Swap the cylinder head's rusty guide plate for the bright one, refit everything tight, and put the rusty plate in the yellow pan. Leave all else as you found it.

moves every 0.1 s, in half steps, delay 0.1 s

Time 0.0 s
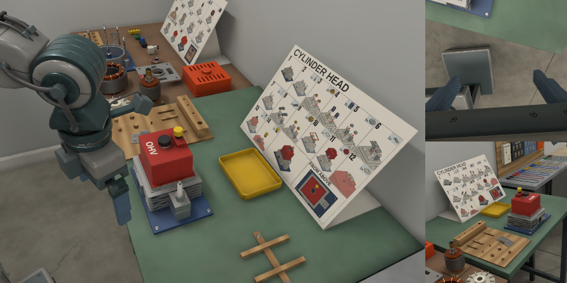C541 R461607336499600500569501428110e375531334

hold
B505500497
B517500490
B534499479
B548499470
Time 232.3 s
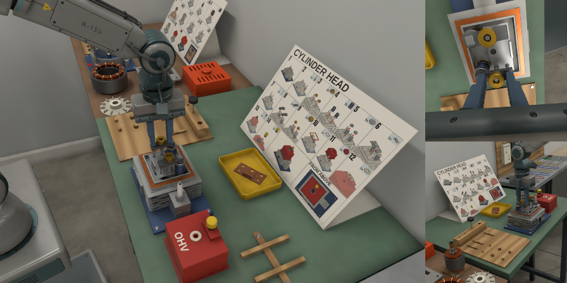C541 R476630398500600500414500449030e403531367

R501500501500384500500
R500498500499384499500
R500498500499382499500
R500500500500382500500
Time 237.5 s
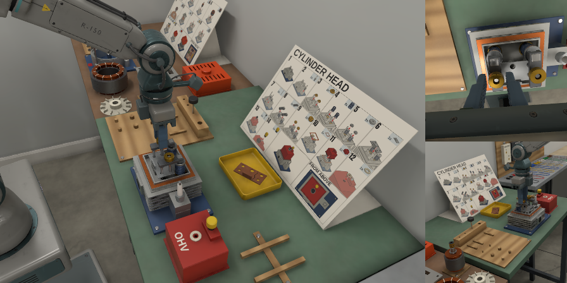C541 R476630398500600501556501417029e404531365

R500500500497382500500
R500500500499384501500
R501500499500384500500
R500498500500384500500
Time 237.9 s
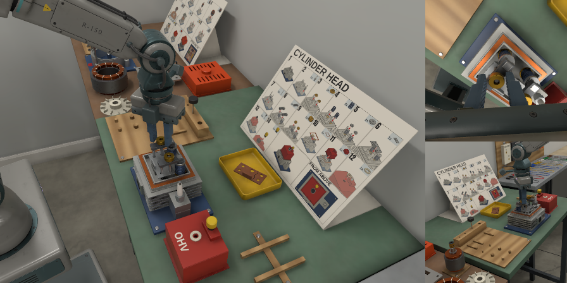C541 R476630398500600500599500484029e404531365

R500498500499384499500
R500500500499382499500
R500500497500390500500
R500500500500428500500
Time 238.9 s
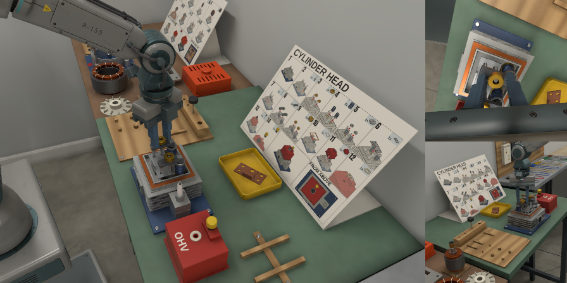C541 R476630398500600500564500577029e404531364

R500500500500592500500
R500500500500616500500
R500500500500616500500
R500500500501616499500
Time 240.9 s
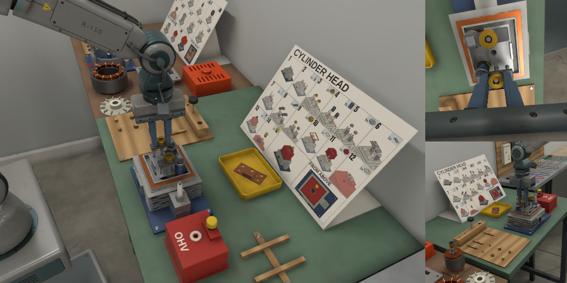C541 R476630397500600499401500485021e403531368

R501500501501524499510
R501500501501460499508
R500500500500412500500
R500498500500388500500
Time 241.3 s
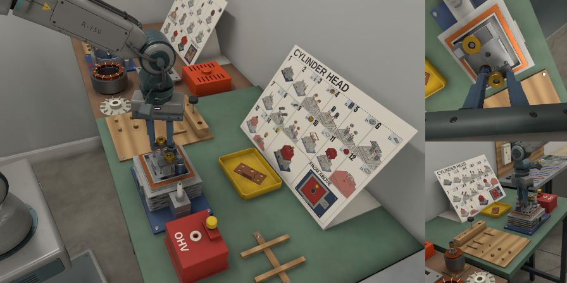C541 R476630398500600500401500487029e403531368

R500498500500384500500
R500500500500382500500
R500500500499382499500
R500500500499384499500
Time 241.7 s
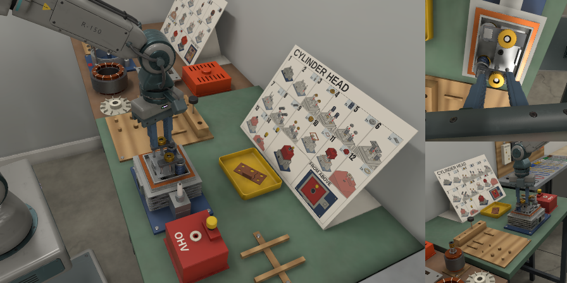C541 R476630398500600500441500419029e403531367

R500500500500384500500
R500500500499384501500
R501500499499384501500
R500500500499382499500
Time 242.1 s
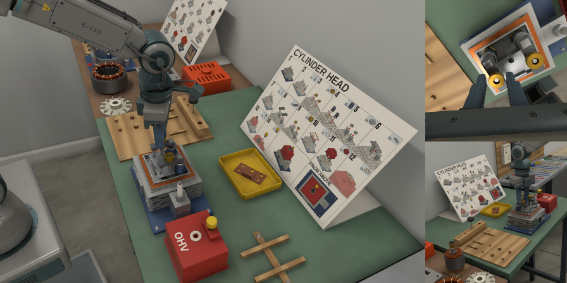C541 R476630398500600500518500402029e404531366

R500500500500382500500
R500498500500384500500
R500500500500384500500
R500500500499384499500
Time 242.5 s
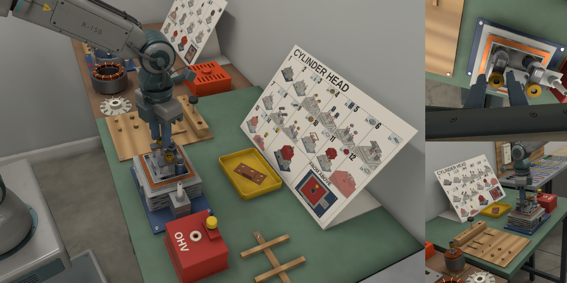C541 R476630398500600500584500446029e404531366

R500500500499382499500
R500500500500384500500
R500500500499384501500
R500500500497384500500
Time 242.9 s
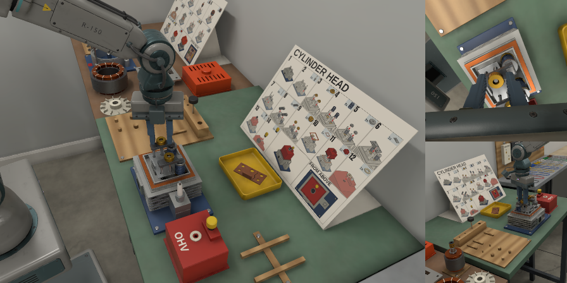C541 R476630398500600500597500525029e404531365

R500500500499390499500
R499498499500428500500
R500498500500478500480
R500500500500536500500
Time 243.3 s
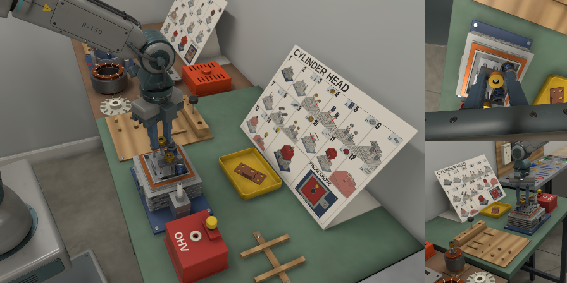C541 R476630398500600500565500576029e404531365

R500502500500580500500
R500502500501602499500
R500502500501606499500
R500502500503606500500
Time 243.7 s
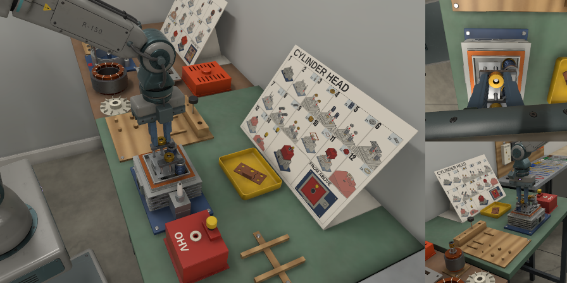C541 R476630398500600500595500532022e404531365

R500502500503606500500
R500502500500606500500
R500500500500606500500
R500500500500606500500
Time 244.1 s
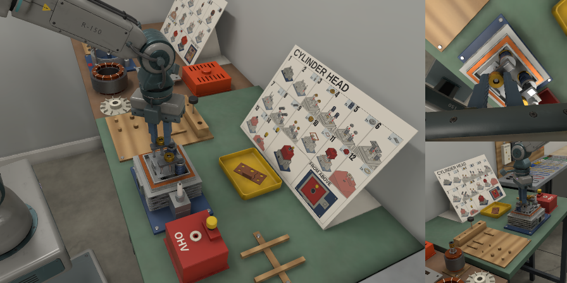C541 R476630398500600500592500460022e404531366

R500500500501608501500
R500502500503606500500
R500502500501606499500
R500502500503606500500
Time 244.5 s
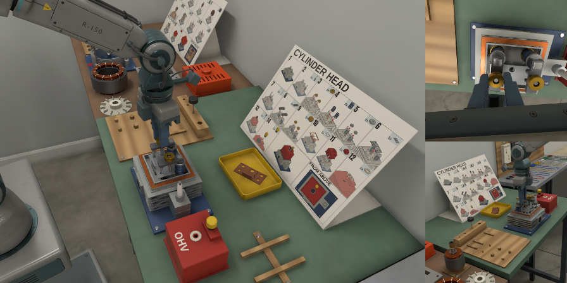C541 R476630398500600500540500409022e404531366

R500502500501600501500
R499500501501566501500
hold
hold
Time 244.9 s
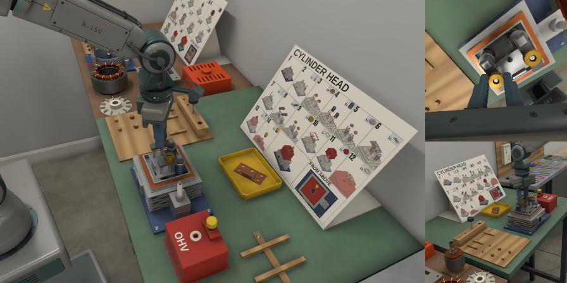C541 R476630397500600500485500401022e404531366

hold
R499500501500524500500
R499500501501548499500
R500500500501560499500
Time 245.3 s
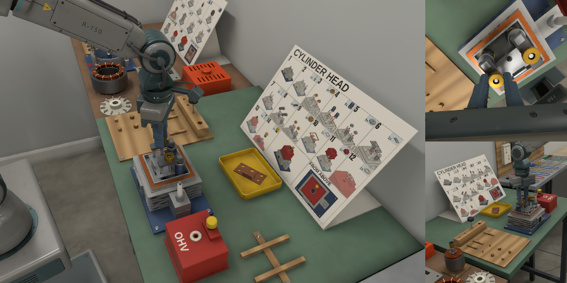C541 R476630397500600499474499403022e404531366

R500500500503560500500
R499500501503560500500
R499500501503560500500
R499500501500560500500
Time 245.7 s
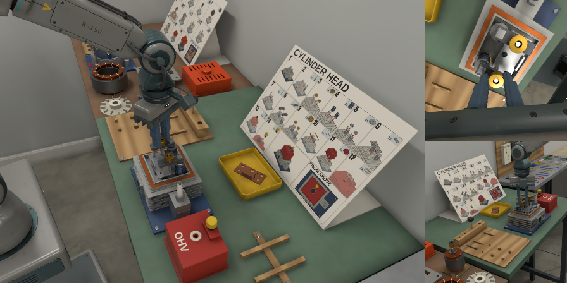C541 R476630397500600500437500422022e403531367

R499500501500558500500
R499500501501546499500
R499500501501530499500
R499500501500522500500
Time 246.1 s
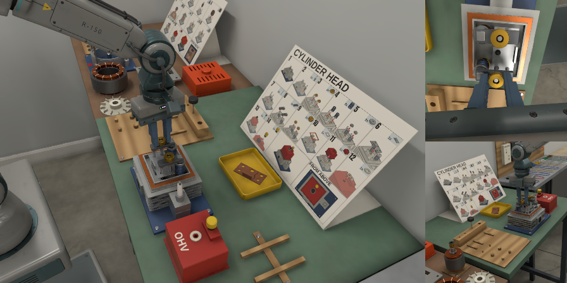C541 R476630397500600500414500449022e403531367

R500500500500492500500
hold
hold
hold
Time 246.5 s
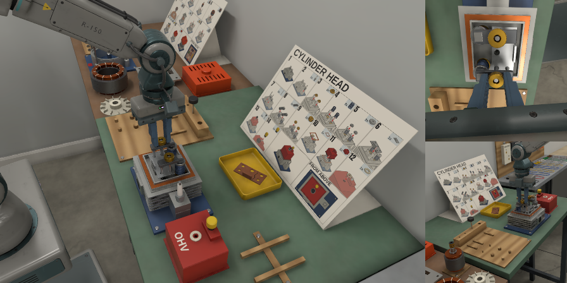C541 R476630397500600500414500448022e403531367

hold
R499500501500542500500
R499500501500578500500
R500500503500566500500
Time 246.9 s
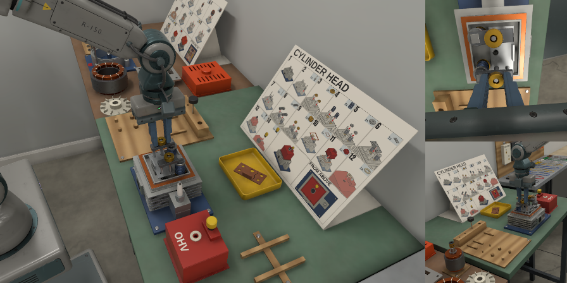C541 R476630397500600499404500471022e403531367

hold
hold
hold
R500500500500500500500
hold
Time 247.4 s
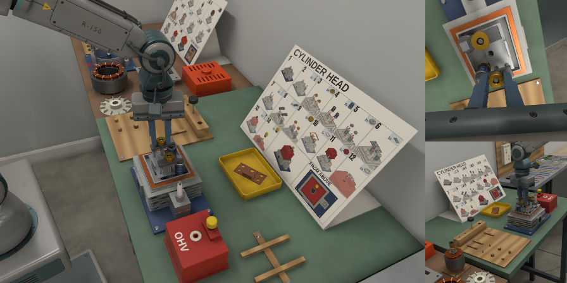C541 R476630397500600499401500483022e403531367

hold
hold
R500500500500500500510
hold
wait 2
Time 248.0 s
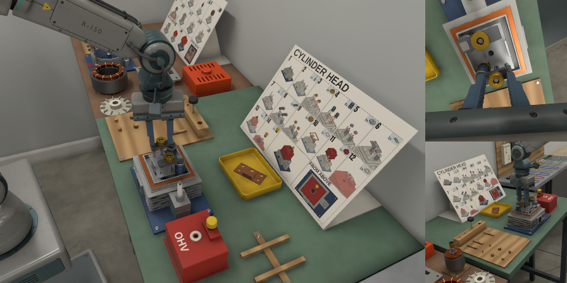C541 R476630397500600499401500483032e403531367

R500494500
R499476501
R503462492500500500540
R514460468500496500540
R528472439500492500540
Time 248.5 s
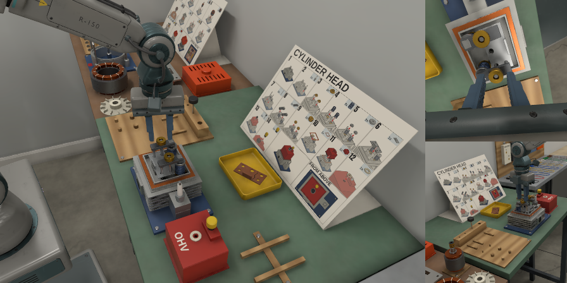C541 R476625396500600499402500483053e401531365

R538490415500488500540
R543504402500488500533
R547512398500486500500
R546512397500486500500
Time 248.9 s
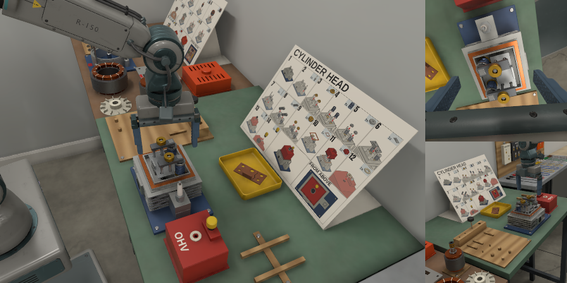C541 R484623379500600500403500475110e405531363

R546514397500486500500
R545514398500486500500
R545514398500486500500
R541518404500486500500
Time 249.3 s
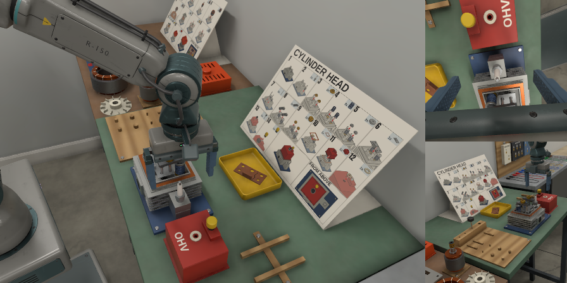C541 R493626359500600500406500465110e413533363

R534528422499488499500
R524536447499492499500
R512538475
R505530490
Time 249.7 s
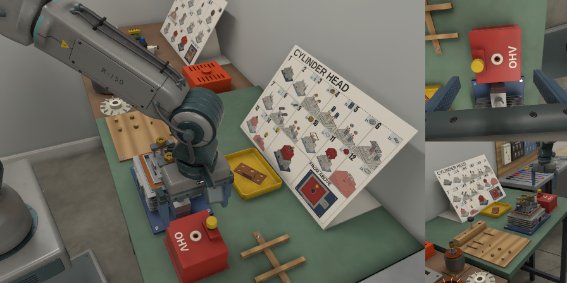C541 R499632344500600500409500458110e422536363

R500516500
R499504501
hold
hold
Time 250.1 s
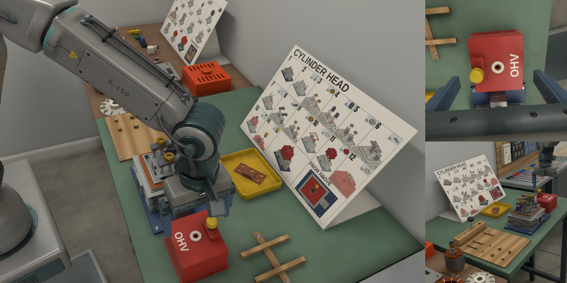C541 R499635344500600500409500458110e423537363

R500514500
R499530499
R499548499
R499556499
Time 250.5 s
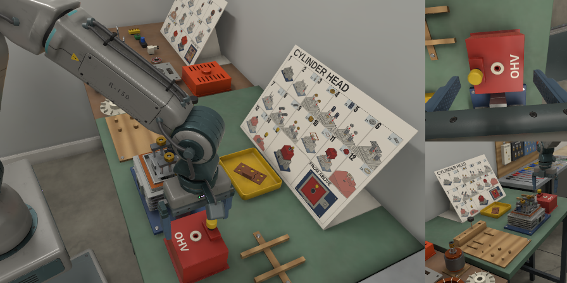C541 R499639344500600500409500459110e425538363

R499560499
R500558500
R500546500
R500532500
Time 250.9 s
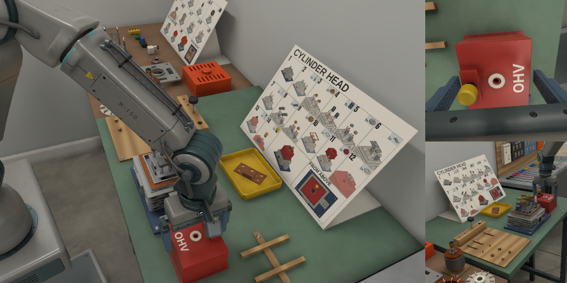C541 R499651344500600500409500458110e431541364

R500516500
hold
R500500500
R500500500499500501474
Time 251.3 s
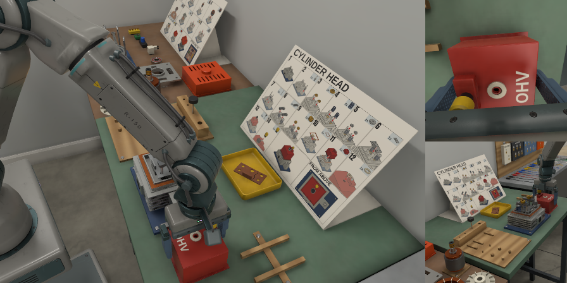C541 R499654344500600500409500459110e432541364

hold
R500500500
hold
hold
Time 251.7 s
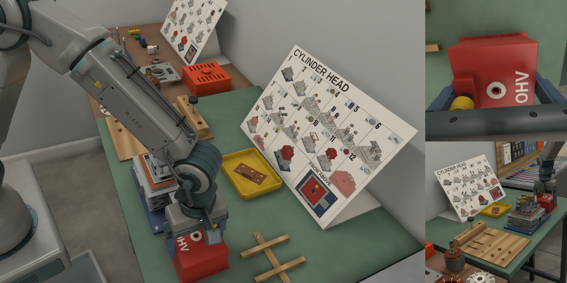C541 R499654344500600500409500459098e432541365

hold
R500482500
R500462500
R500434500
R499414499
R500398500
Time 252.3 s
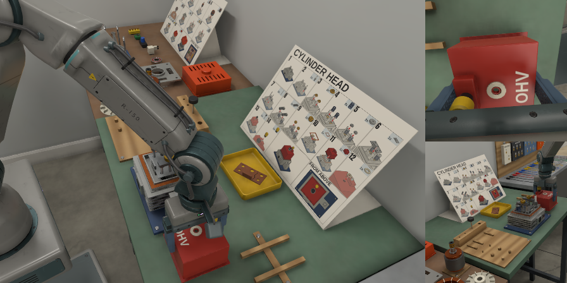C541 R499645344499600500409499459098e426538364

R498394504
R492398518
R485410536
R474432563501500499500
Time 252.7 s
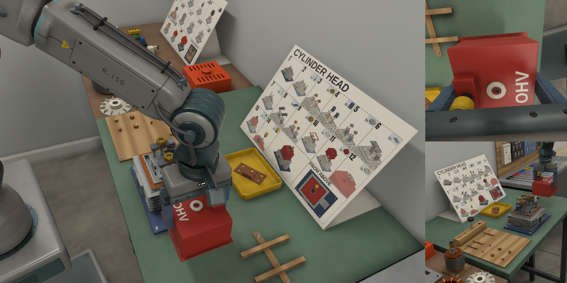C541 R498625346500600500409499459098e416534362

R466456584
R460474595
R460482601
R460486601
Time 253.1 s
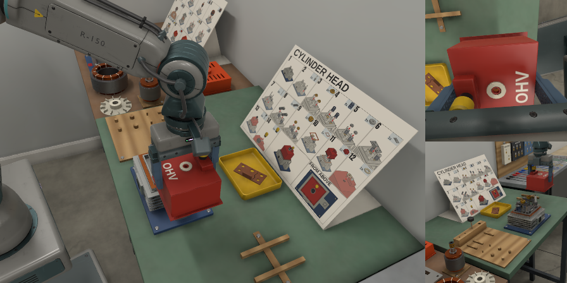C541 R491616363500600500409500459098e406531362

R458490599
R458494599
R461504593501500501500
R471528571503500503500
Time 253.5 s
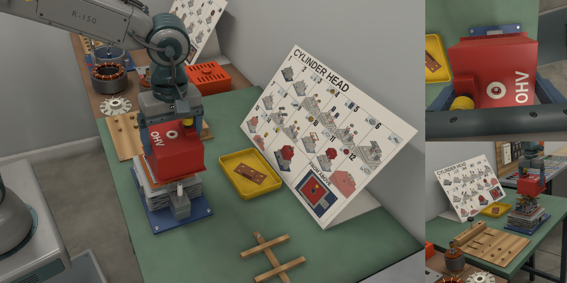C541 R483615383500600500409500459098e401531362

R482550542501500504500
R492560515503500506500
R497556506501500504500
R500546500501500504500
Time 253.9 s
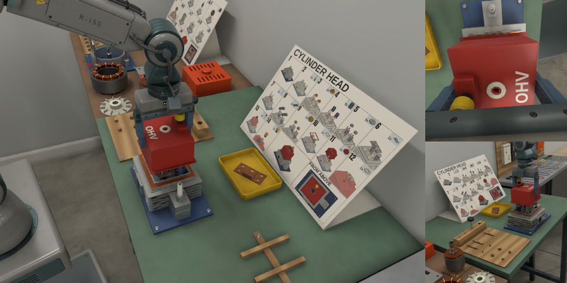C541 R479625391497600501409497458098e405532366

R500534500
hold
R500504500
hold
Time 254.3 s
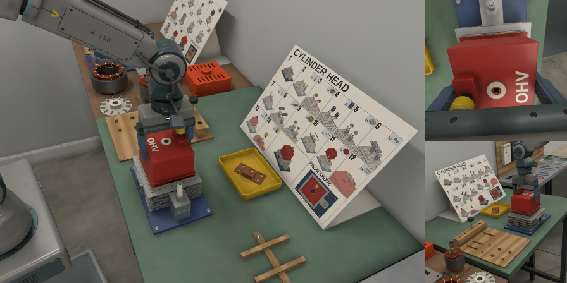C541 R479631391495600501409496459098e407532367

hold
R499498499
R499502499
R500504500
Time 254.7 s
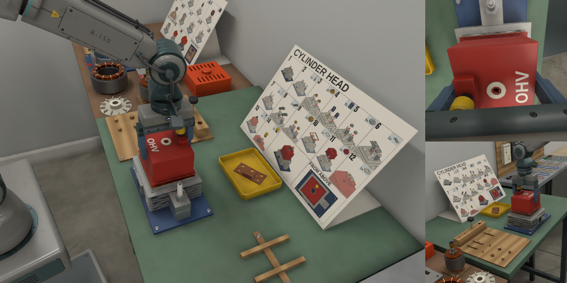C541 R479632391495600501409496459098e407532367

hold
R499500501
R494498500
R493498501
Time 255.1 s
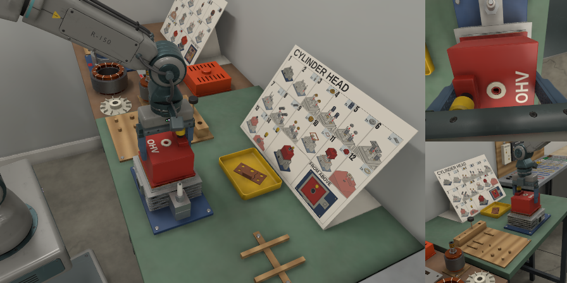C541 R479632391495600501409496459098e407532368

R496498501
R496500501500502497500
R496502501499502496500
R496502501499500496500
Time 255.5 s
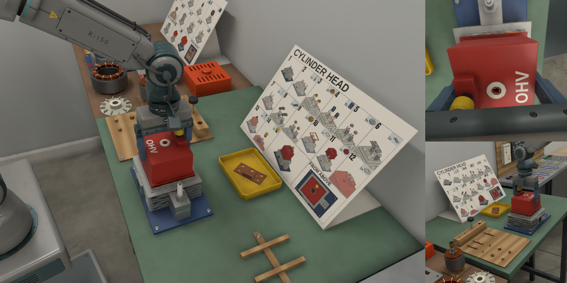C541 R479633391498600500409499459098e406532367

R499504501500500497500
R500506500
R500506500
R500504500500502500500
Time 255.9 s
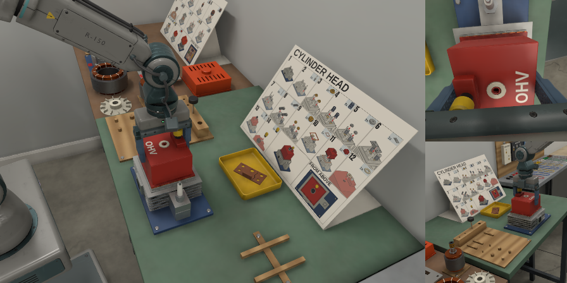C541 R479634391499600500409500459098e406532367

R500504500
hold
hold
R500498500500500500500
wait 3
R500500500500500500513
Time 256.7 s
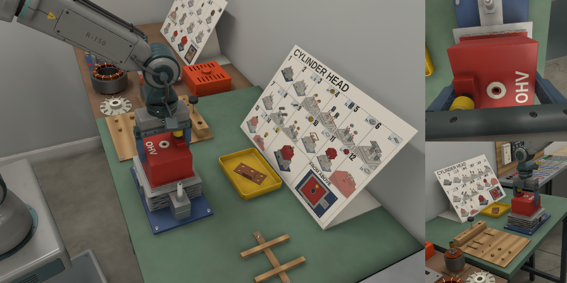C541 R479634391500600500409499459098e406532367

hold
hold
hold
R500494500
R500480500
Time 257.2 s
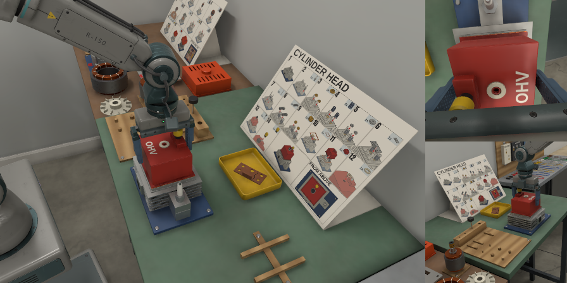C541 R479634391500600500409499459110e406532367

R499456499
R499428499
R503410506501498499500
R505410523500490500500
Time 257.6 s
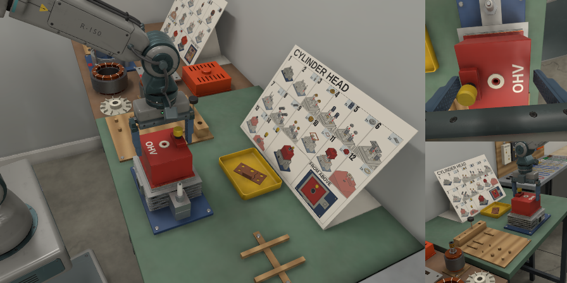C541 R479623391500600500409500459110e401531363

R510430543500478500460
R513466564500468500460
R516498576500464500460
R517512583500462500470
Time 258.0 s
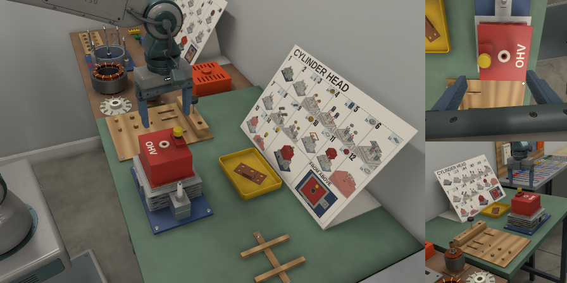C541 R481612401500600500417500444065e403531367

R517516583500460500500
R516516581500460500500
R517520580500460500500
R517520580500460500500
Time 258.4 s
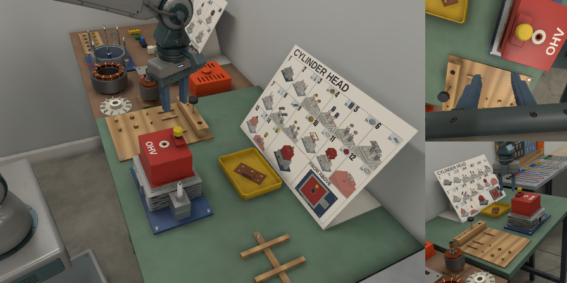C541 R484615417500600500435500424044e411535376

R517520580500460500500
R516520581500462500500
R517520583500462500500
R517522583501460499500
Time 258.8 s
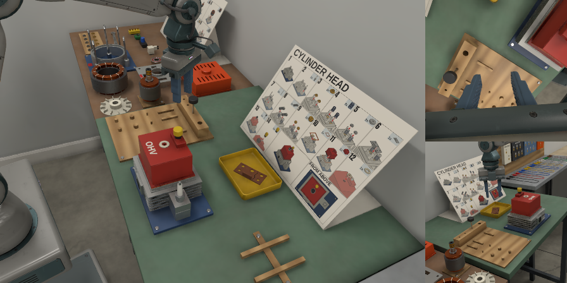C541 R487619434500600499459499409044e419540386

R516522581501460499500
R517520580500460500500
R516524576500464500500
R515534566500468500500
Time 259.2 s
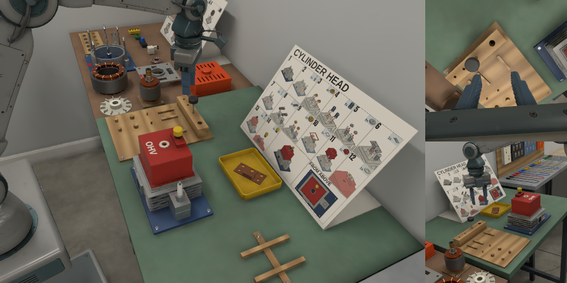C541 R491623450500600499486499401044e426548395

R510542546501478499500
R505542523501488499500
R501532507
R500514500
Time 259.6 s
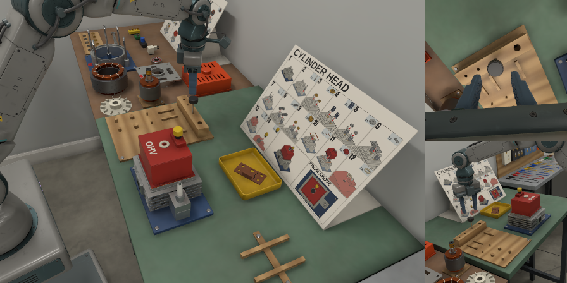C541 R492632458500600500500500400044e430552400

hold
R500500497
hold
R500506500
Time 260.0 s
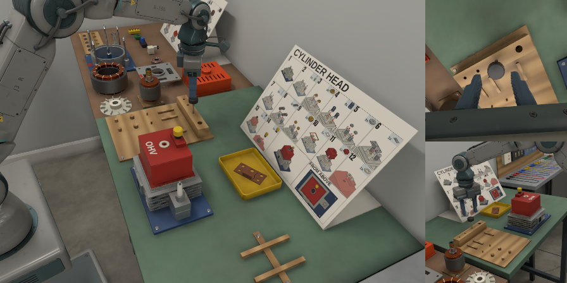C541 R492633458500600500499500400044e430552400

R496522501499500501500
R494534500
R496538498499500501500
R499528499
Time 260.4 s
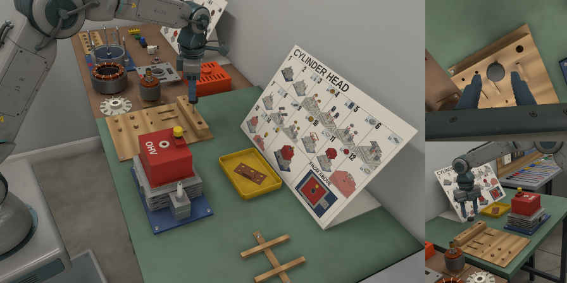C541 R492637458499600499499499400044e431553401

R500516500
hold
hold
R500498500500500500471
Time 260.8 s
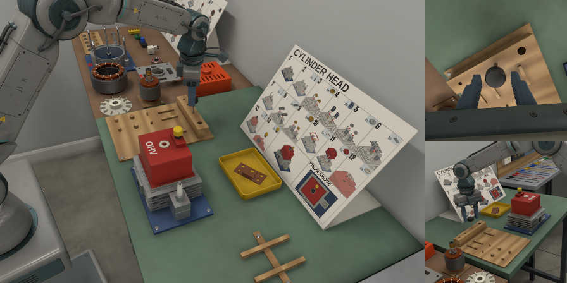C541 R492640458499600499499499400044e431554401

hold
hold
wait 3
R500482500
R499462499
